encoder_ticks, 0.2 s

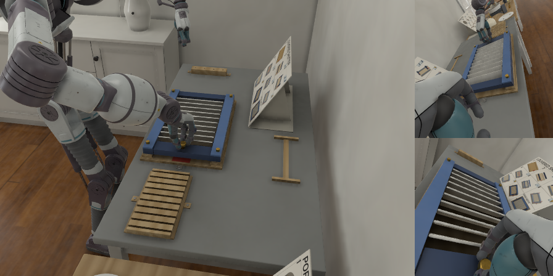R joints 100 64 -128 119 78 -21 -13, 482 -210 875, 0 -1 -100, 39 92 -1, 16, tips 22 39 153, 31 75 154, 6 77 154. L joints 110 108 -120 128 105 -50 -54, 346 433 992, 1 0 -100, -46 89 0, 11, tips 24 -36 133, 26 -81 135, 9 -54 92. Torso joints 556. Base. Camera 767 -1325 1736, -13 80 -59, 99 17 0
3183,2773,594,3403,2934,1805,1902,16,22,39,153,31,75,154,6,77,154,3302,3279,680,3504,3237,1484,1429,11,24,-36,133,26,-81,135,9,-54,92,556,0,0,2048

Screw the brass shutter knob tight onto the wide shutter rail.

3096,2807,685,3437,2681,1768,2205,1,24,59,146,30,63,150,7,69,151,3301,3279,679,3504,3237,1484,1429,11,24,-36,134,26,-81,135,9,-54,92,556,0,0,2048
